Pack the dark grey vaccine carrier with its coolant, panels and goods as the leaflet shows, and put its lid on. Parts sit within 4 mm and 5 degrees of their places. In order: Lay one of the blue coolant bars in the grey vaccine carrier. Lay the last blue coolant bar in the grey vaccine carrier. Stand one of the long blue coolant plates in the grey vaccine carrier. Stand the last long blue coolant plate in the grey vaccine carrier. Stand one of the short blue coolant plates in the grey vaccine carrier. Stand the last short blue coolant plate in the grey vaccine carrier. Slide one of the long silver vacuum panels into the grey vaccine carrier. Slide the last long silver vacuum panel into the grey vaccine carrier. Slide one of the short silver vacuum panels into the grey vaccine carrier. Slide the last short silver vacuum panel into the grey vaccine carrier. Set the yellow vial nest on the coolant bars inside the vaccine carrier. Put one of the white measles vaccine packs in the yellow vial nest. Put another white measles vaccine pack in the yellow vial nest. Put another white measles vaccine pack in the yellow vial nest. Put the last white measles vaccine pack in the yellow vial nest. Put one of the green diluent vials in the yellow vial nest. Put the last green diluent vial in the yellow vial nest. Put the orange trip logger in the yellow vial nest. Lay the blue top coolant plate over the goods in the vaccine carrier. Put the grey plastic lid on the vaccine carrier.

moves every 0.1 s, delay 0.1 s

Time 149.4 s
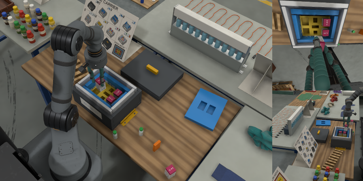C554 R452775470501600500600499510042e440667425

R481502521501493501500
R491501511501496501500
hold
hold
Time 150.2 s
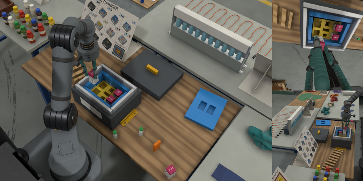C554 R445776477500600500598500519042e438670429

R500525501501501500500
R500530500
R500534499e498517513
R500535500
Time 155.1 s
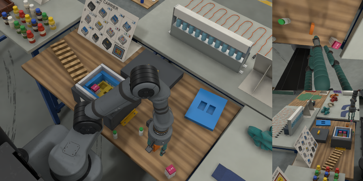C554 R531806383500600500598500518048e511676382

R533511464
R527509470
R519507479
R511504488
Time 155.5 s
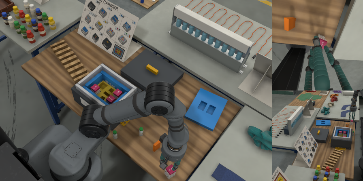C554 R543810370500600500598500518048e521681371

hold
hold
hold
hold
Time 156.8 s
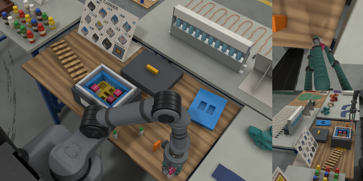C554 R544818368500600500598500519048e525688370

R500500500
hold
hold
R500500500500500500497
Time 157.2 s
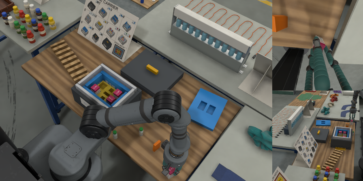C554 R544818368500600500598500519042e525688370

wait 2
R500489500
R500476501
R498462502
R496453505
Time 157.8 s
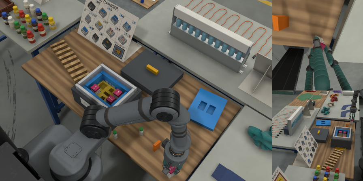C554 R544811368501600500598499519042e520680371

R492449511
R488449516
R482454524500498501500
R477460530
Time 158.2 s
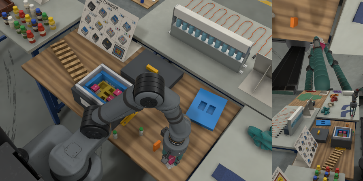C554 R540789374501600500598499519042e503666376

R473468536500497501500
R470476541500496500500
R467485544500496501500
R466492545500496501500e467497523
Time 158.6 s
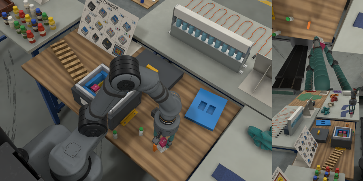C554 R528777389501600500597499524042e486659385

R467497546500496501500
R467499546501497500500
R466499545501497500500
R466500544501497501500
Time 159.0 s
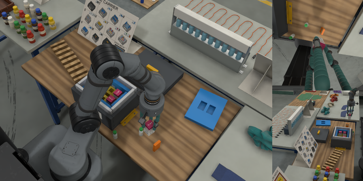C554 R513775409501600500596499529042e474659395

R467500545500496501500
R467500546500496500500
R466500546501497500500
R466500545501497500500
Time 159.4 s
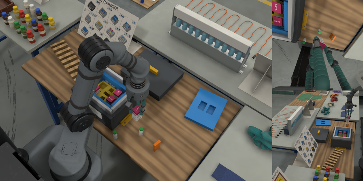C554 R499775429501600499594499534042e465660404

R467500545501497501500
R467500545501496501500
R467500546501496500500
R466500546501497500500
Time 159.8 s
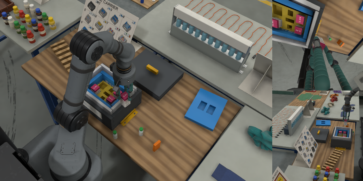C554 R485775448500600500592500539042e458663414

R466500545501497501500
R467500545501497501500
R468500545501497500500
R467500545501496500500
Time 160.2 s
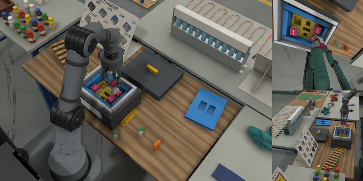C554 R470775468500600499591500542042e452668425

R468500543501496500500
R472500539501497500500
R480500529
R487500519501499501500
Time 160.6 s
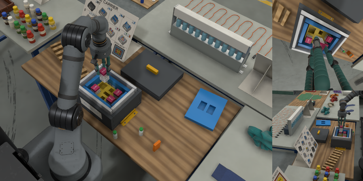C554 R457775485501600499588500547042e446675435

R494499509
hold
hold
R500500500501500500500
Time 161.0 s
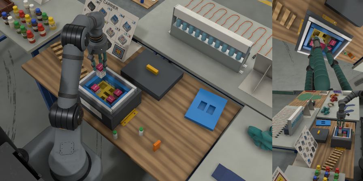C554 R455775488500600500588500547042e446676436

hold
hold
R501509500500499500500e497505502
R501520500
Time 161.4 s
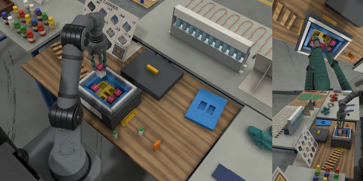C554 R455776489500600501588500547042e445677436

R500531500500499500500
R500537500
R501538500
R500535499
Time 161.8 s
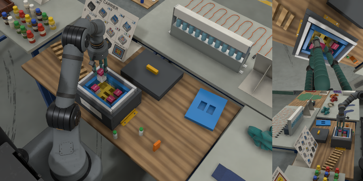C554 R455789489500600500588500548042e446684441

R500526500
R500517500
R500512500
R500512499
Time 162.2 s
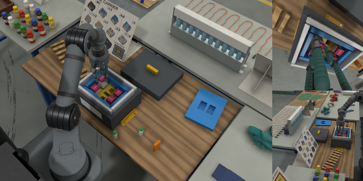C554 R455800489500600500588500548042e446688444

R500511499
R500510500
R500510500
R500509500
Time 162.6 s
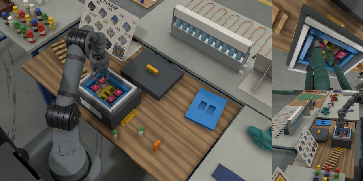C554 R455805488500600500588500548042e447691446

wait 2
R501501500500500500503
hold
R500500500
R500493500
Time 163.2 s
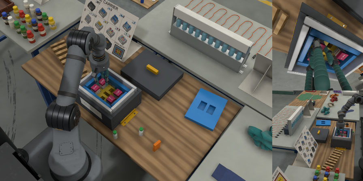C554 R455806488500600500588500548042e447692446

R500484500
R500476500
R501471497
R503465489500502500500
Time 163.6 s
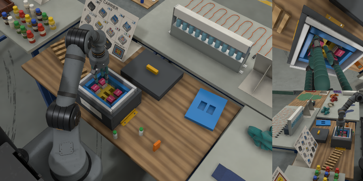C554 R455797488500600501588500548045e446686443

R506462478500505500500
R510470464500509500500
R513483453499514500496
R515494448499516500500
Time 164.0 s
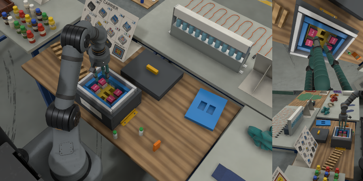C554 R459784474500600502593499537045e447672430

R516499447499515500493
R515501447499515500500e504485472
R515501447498515500497e504488474
R514501447498515500500e505488474
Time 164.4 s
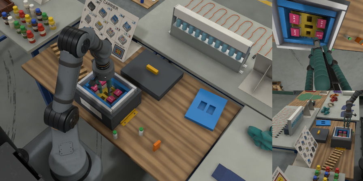C554 R466784451500600502599500515036e449665417

R515502447499515500496e507489474
R516507448499516500500e509494478
R515513450499516500497e511501483
R513524455499514500500e517510491
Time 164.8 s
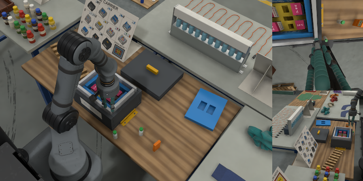C554 R472787429500600502600500492030e452662407

R511535462498511500500e523520499
R508544473e525531505
R505547484499502499500
R502540492
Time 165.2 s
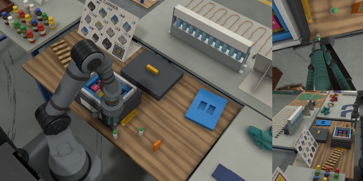C554 R475804417500600501598500481029e464673408

R501528497
R501515500
hold
hold
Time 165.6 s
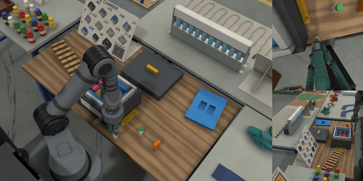C554 R476812416501600500598500481029e468680411

hold
R500507499
R500514499
R500517500
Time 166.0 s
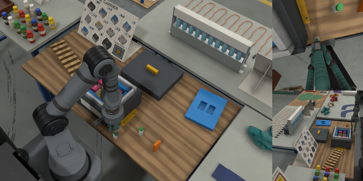C554 R476815416500600500598500482029e470683412

R500517500
R500517500
R500515500
R500508500
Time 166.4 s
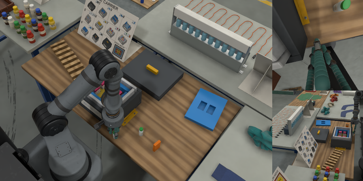C554 R476822416500600500598500482029e473689414

R500502500
hold
R500500500500500500489
hold
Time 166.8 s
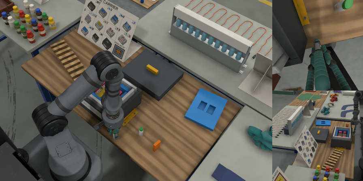C554 R476823416501600500598499482029e474690414

hold
hold
hold
hold
R500490500500500500497
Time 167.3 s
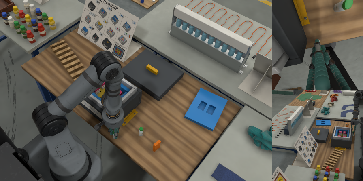C554 R476823416501600500598499482021e474690414

R500477500500500500497
R500464500500500500497
R499454500e470461481
R499448502e459461475
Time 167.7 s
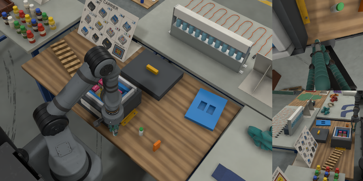C554 R476808416501600500598499481021e466677409

R498447505e457464475
R496448511
R494451519
R490457529
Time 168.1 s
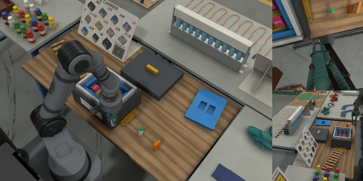C554 R474786421501600501598499481021e448663400

R485465537
R482477544
R481488549
R481499552
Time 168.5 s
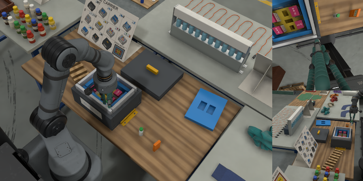C554 R467775438501600500598499481021e440662404

R480505552
R480509550
R482511546
R486510536
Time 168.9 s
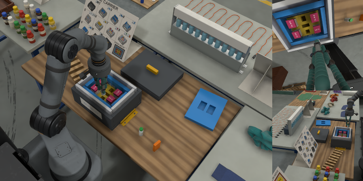C554 R459778459501600499598499481021e439668418

R491507526
R495503514
hold
hold
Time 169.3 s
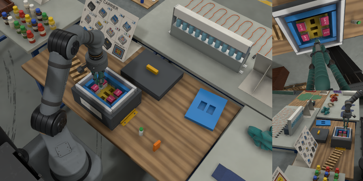C554 R456780466500600500598500481021e438671422

hold
R500509500
R500520501
R500531501e502516511
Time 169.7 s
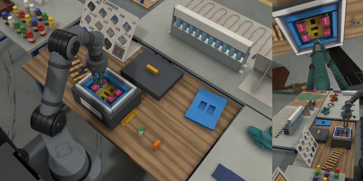C554 R456784466500600500598500481021e439673424

R500537501e503521514
R500538500501500500500e505522514
R500535500
R500525500
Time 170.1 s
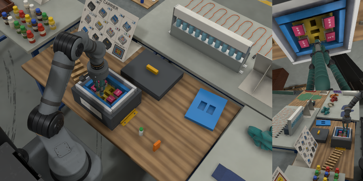C554 R456800466500600501598500481021e441682430

R500516500
R500512500
R500512500
R500512500
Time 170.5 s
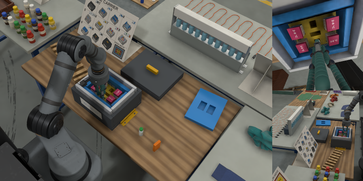C554 R456806466500600501598500481021e442686433

R500511500
R500509500
R500508500
R500505500
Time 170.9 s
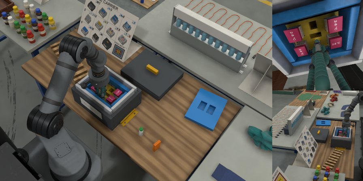C554 R456811466500600501598500481021e443689434

hold
hold
R500501500500500500510
R500501500500500500503
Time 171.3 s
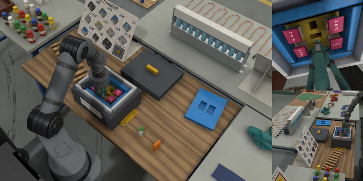C554 R456811466500600501598500482022e443689434

R500496500
R500487500
R500481500
R500478500
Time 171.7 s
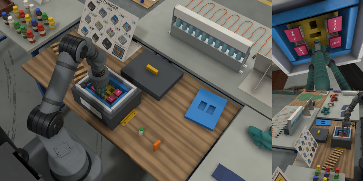C554 R456806466500600501598500481024e442686433

R501473499
R503465498
R510460492499502501500
R521461483499505501500
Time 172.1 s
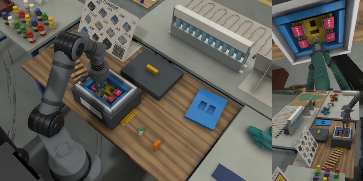C554 R458792465500600501598500481024e441676426

R532472473499509500500
R539486467499512500500
R542496464499513500503
R544500464499513500500e524496483
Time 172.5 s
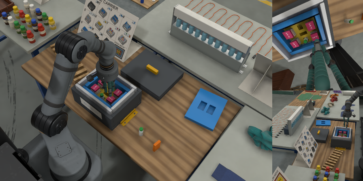C554 R473784452500600501594500466024e449670417

R544500464500512500500e525499483
R543500463499512500500e525500484
R543503463499513500500
R543508465499514500500
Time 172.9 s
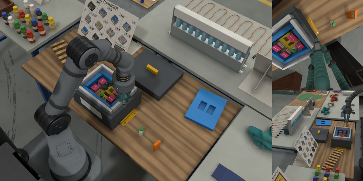C554 R492785436500600501586501449027e460669409

R539518467499513499500
R535529471499511499503
R527539477500508499500
R519546485
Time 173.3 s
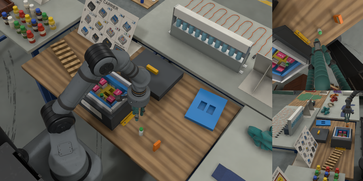C554 R507796424500600500576501435030e475676407

R510544492
R503535497
R500522500
hold
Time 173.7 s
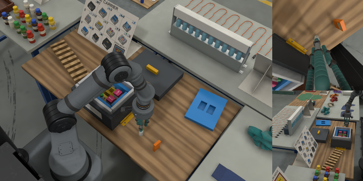C554 R509812421500600500576500435030e484686409

hold
hold
R500500500
R500504500
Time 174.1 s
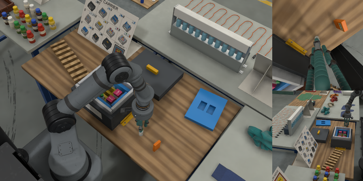C554 R509812421501600500576500435030e484686409

R500511500
R500516500
R500518500
R500517500
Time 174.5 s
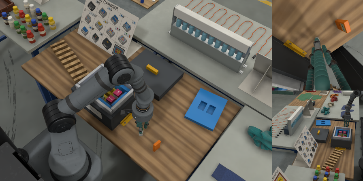C554 R509818421500600500576500435030e486691410

R500516500
R500512500e501511501
hold
hold
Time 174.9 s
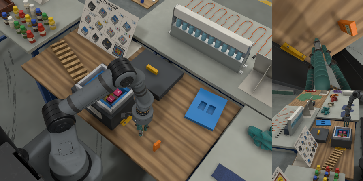C554 R509823421500600500576500435030e488695411

hold
R500500500500500500488
hold
hold
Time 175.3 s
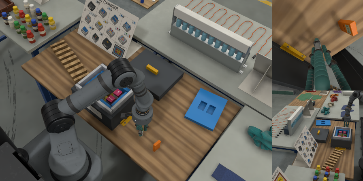C554 R509823421501600500576500435027e488695410

hold
hold
hold
R500500500500500500497
R500500500500500500497
R500500500500500500497
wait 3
R500500500500500500497
R500500500500500500497
R500500500500500500497
R500500500500500500497
R500495500500500500497
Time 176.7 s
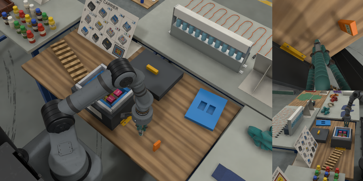C554 R509823421501600500576500435021e488695410

R500485500500500500497
R500471500500500500497
R499458501500500500497
R497451505500500501497
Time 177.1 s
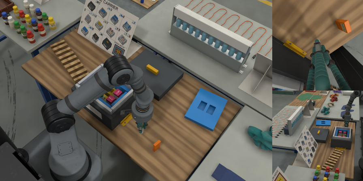C554 R509811422501600501576500435021e483686408

R493449509499500501497
R489451515499500500497
R484454522500501500497
R479460529500505501497
